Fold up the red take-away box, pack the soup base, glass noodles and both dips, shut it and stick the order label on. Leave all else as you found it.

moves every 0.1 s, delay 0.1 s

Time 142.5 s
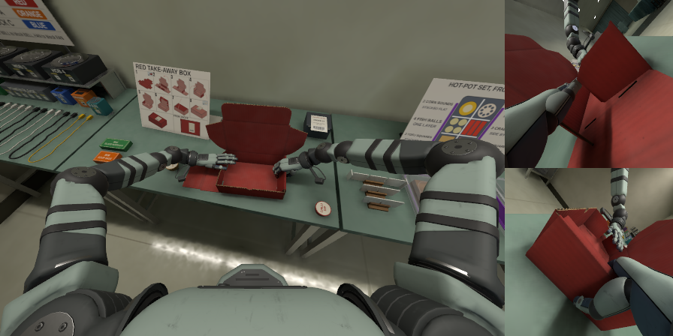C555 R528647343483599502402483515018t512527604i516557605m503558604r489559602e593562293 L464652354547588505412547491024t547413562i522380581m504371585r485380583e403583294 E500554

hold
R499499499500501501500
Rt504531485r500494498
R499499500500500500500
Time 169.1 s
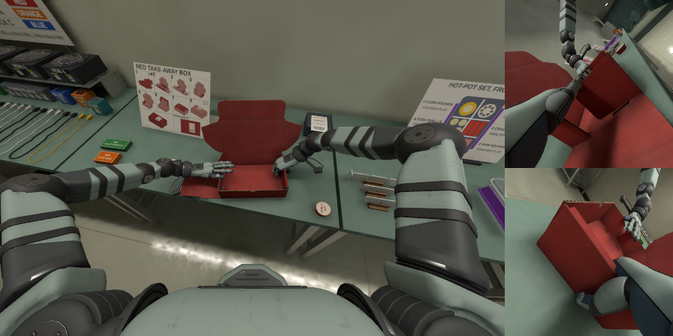C555 R529650346500600500401500490005t514532604i518549604m504550604r489548602e580558300 L463649340547588506415547478023t547412562i522382585m503371586r485378582e391576284 E500554

Rm499500500 L506511501
Rt501509497 L505512501t501502502
Ri500495499 L504512500t503503503
L502513499t505503503
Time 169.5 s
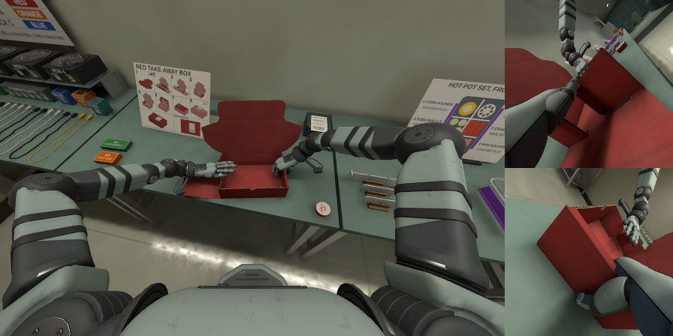C555 R529650346500600501401500490006t514532603i518549604m503550604r489548602e579558301 L465651342548587506415548478020t542410559i522382585m503371586r485378581e393578287 E500554

L501513499t504503504
Rt501510497r500499500 Lt506504505
Lt507505506
Lt505506506
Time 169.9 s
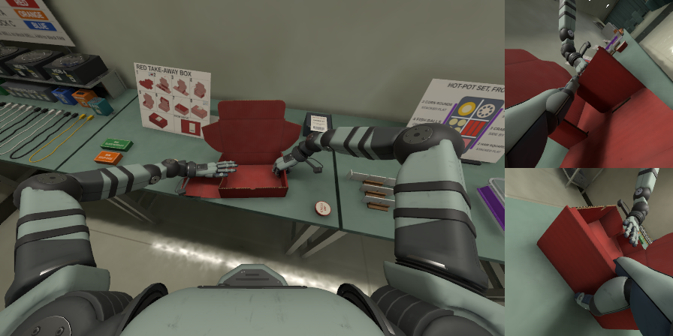C555 R529650347500600501401500490006t514532604i518549605m503550604r489548602e579559302 L466651342549587507415549479020t544410558i522382585m503371586r486378581e394579288 E500554

L499512498498500502500t505506507r499501500
Lt505506507
Lt505506507r499501501
Lr499500500
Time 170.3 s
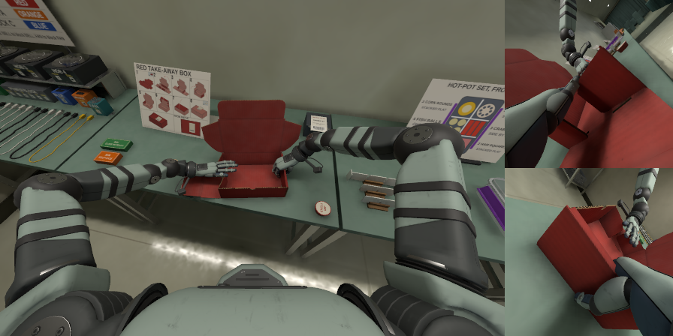C555 R529650347500600501401500490006t514532604i518549605m503550604r489548602e579559301 L466651343549587506416549479021t544410560i522382585m503371586r485378581e394580288 E500554

Rt501517493i499490497m500497499r501497499
R501505498t503529485i499483493m501494498r501496498 L499513497t507507507r500501501
R501506498t505534479i498479490m501492497r501495498 Lt507508507i500501500r500501502
R501507498499499500500t505534478 Lt508508508i501498497
R502508497t504535477m500493497 Lt509509508
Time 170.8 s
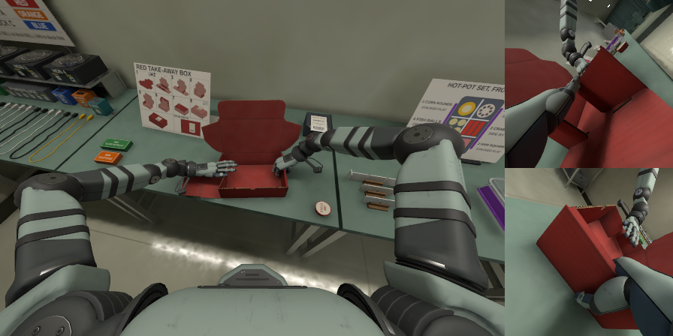C555 R529650347500600501401500490004t514532604i520549605m504549604r490548602e579559301 L466651343549587506416549478021t544410560i522382585m503371586r485379582e394580288 E500554

Rt504535478 Lt510509508
L499513497498500503500t508510509i500497496r500500499
L499511495495500502500t508510509
L499509494493500502500t509510508
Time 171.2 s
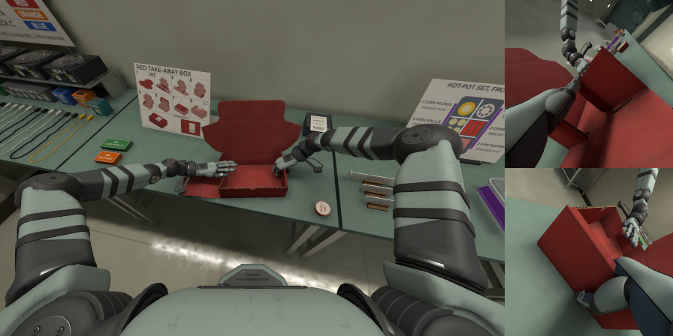C554 R529650347499600501401499489003t514533604i520549605m504548604r490547602e579559302 L466651343549587505416549478022t544411561i522382585m503371586r485379583e394580288 E500554

L499508494493501502500t511509506r501500500
L500507493493501502500t512510506r500501501
R501508498500500499500 L500506493492501502500t513508503
L500505492492501502500
